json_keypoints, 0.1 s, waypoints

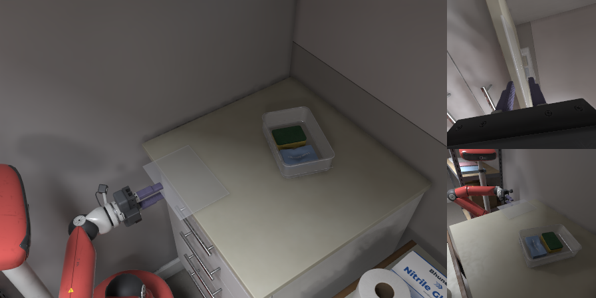R 255 -82 898, 70 -71 0, 0 0 100, 30. Camera -415 -438 1830, 67 16 -72, 21 -98 -3
{"arm": {"points": [171.1, 3.7, 898.0, 255.3, -81.9, 873.2, 255.2, -81.9, 922.8]}}

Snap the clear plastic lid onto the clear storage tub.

{"arm": {"points": [176.0, -1.7, 897.5, 260.1, -87.2, 872.5, 260.0, -87.4, 922.1]}}
